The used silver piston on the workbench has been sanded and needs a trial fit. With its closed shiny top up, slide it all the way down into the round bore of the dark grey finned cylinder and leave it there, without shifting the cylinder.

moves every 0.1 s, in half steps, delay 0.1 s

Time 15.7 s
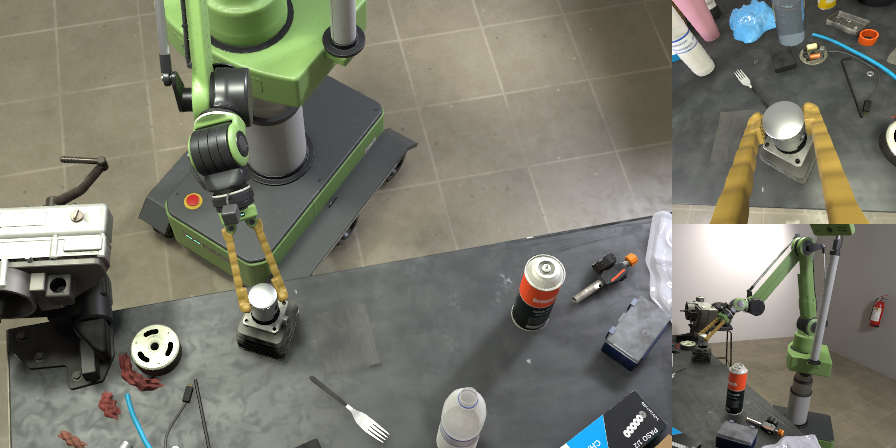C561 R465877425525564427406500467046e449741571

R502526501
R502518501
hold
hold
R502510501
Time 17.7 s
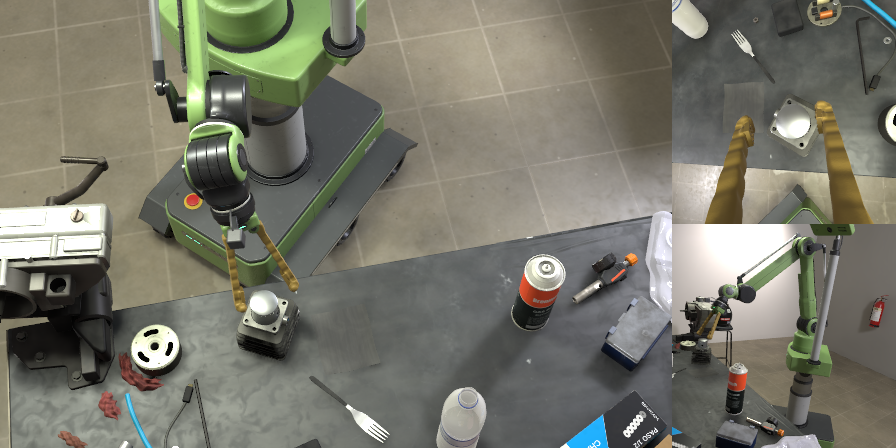C561 R467874427524588458408507462075e449741572

R526496515527496506500
R527496518528496504500
R525500516527496506500
R522506514523496505500
R517516511515496503500
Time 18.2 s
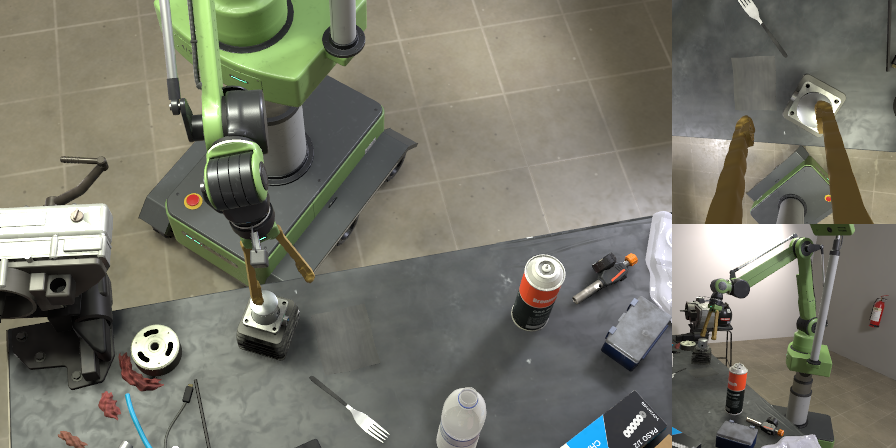C561 R474874431520597483409512462075e451743566

R510526507509498501500
R505530503
R503530502
R503532502
R503534502
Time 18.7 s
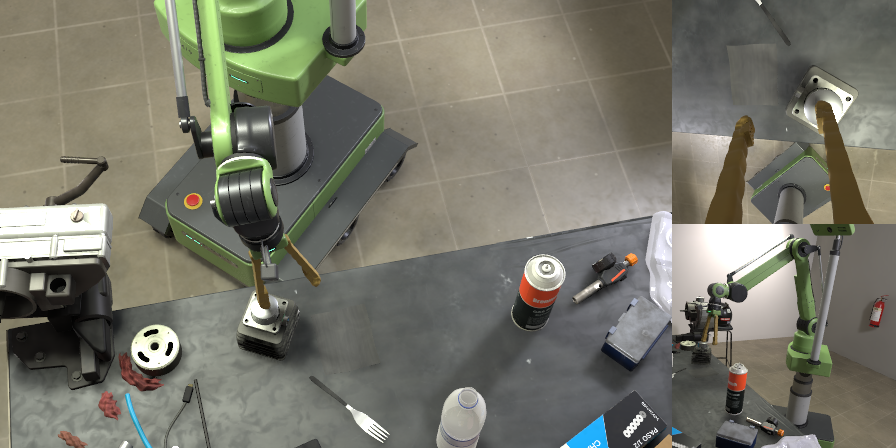C561 R476881432519598489409513461075e453745560

R502532501501500498500
R502530501
R501530498
R502530501
R502530501
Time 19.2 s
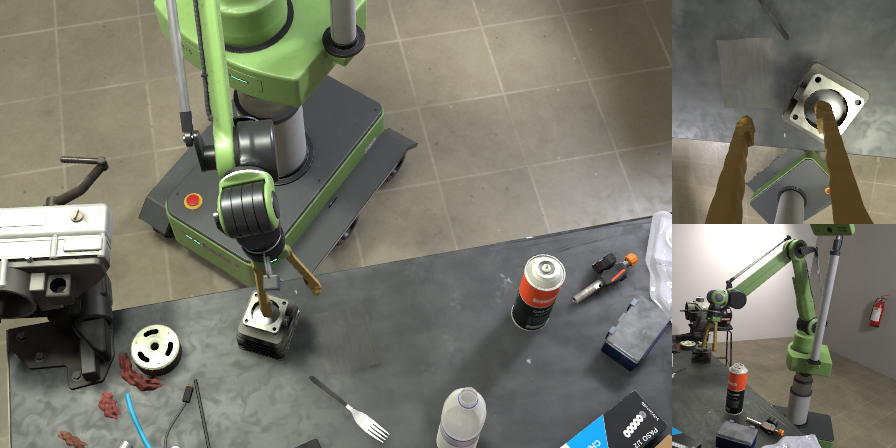C561 R476890432519598489409514461075e453747554

R502526501
R500516500
hold
R502504501
hold
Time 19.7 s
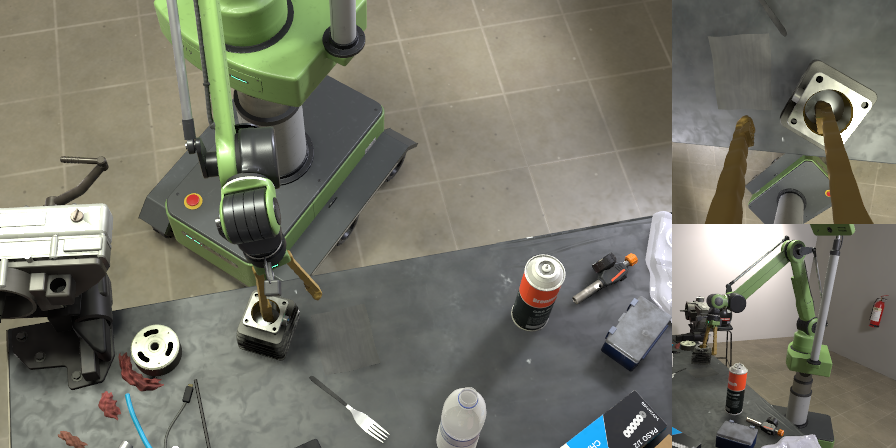C561 R476894432519598489409513461074e454749552

R502500501
R502486501
R500466500
R502442501
R501428503497500498509
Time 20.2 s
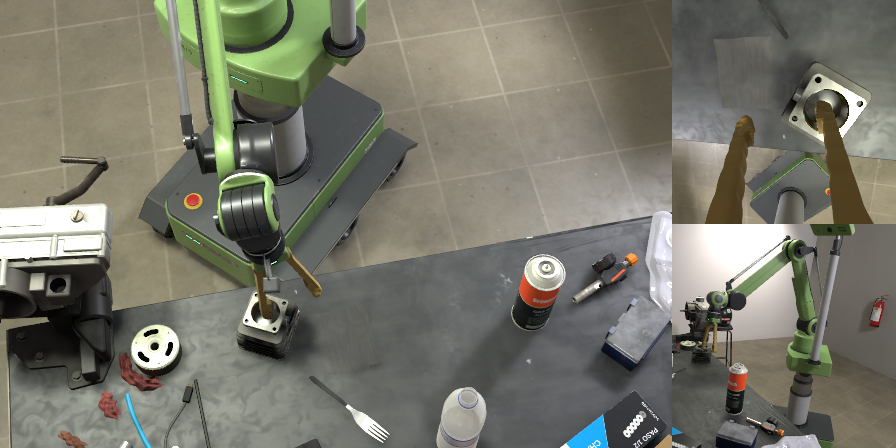C561 R476889432519598490409514461075e453748554

R497422512486502496500
R494424520476504496517
R494432524470506495500
R493442522471506493509
R493454517477504495500
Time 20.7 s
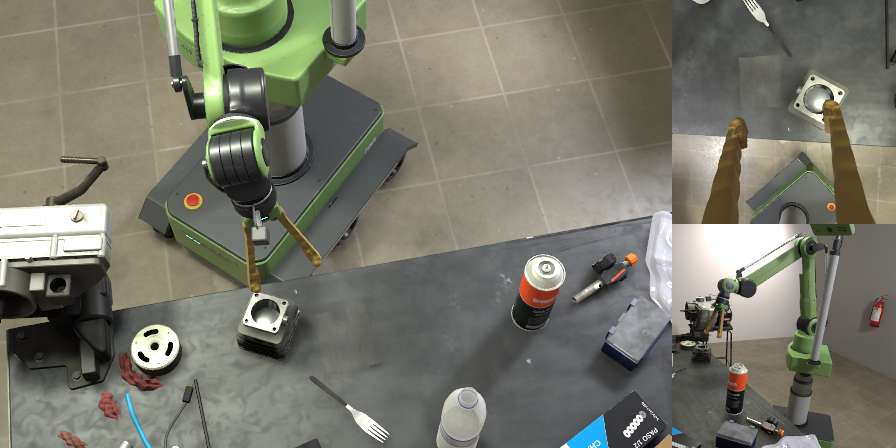C561 R474870436522593472408510462093e451740574

R498468513483502496500
R500484507491502499500
hold
hold
hold
